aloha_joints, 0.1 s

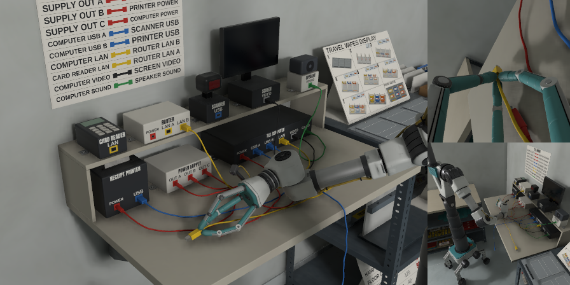R joints 2 39 -27 82 -55 39 -102, 543 -126 879, 51 80 -31, -17 -26 -95, 3, tips 0 -10 200, 7 2 200, -7 1 200. Torso joints 482. Base. Camera 107 860 1621, 35 -84 -42, -93 -38 -1
[0.029, 0.681, -0.466, 1.425, -0.953, 0.685, -1.786, 0.02, 0.000, -0.010, 0.200, 0.007, 0.002, 0.200, -0.007, 0.001, 0.200, 0.482, 0.000, 0.000, 0.000]

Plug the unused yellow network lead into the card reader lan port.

[0.029, 0.681, -0.466, 1.425, -0.952, 0.685, -1.786, 0.00, 0.000, -0.006, 0.200, -0.002, -0.002, 0.196, 0.002, -0.003, 0.197, 0.482, 0.000, 0.000, 0.000]
